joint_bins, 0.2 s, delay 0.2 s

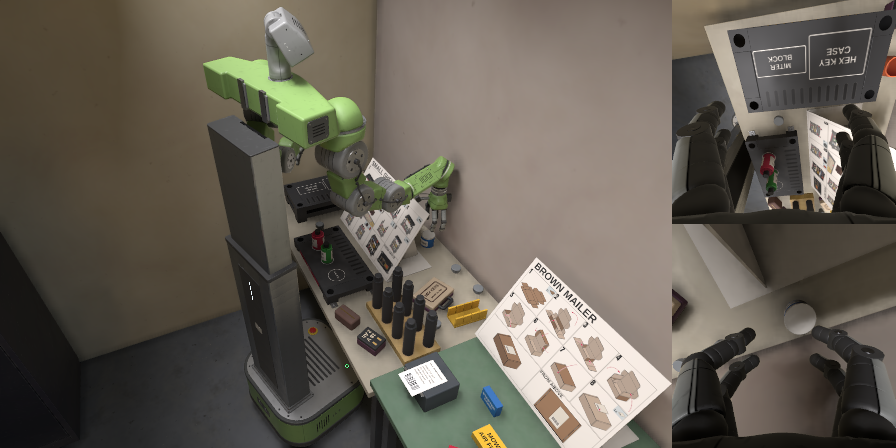R joints -4 14 39 37 36 -110 -16, 583 -164 858, -1 0 -100, 57 82 0, 62, tips 18 -39 146, 18 39 147, -18 39 146, -18 -39 146. L joints 30 -35 85 65 117 152 -118, 385 371 1000, 0 0 -100, 91 -43 0, 126, tips 18 74 147, 18 -74 147, -18 -74 147, -18 74 147. Torso joints 793. Base. Camera -624 -1076 2022, 48 62 -62, 78 -63 -3

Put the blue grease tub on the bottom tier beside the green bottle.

126 137 115 125 124 139 99 126 128 128 128 128 128 128 128 128 128 128 128 128 128 127 128 128 128 128 128 255 128 128 128 128 128 128 128 128 128 128 128 128 128 128 128 128
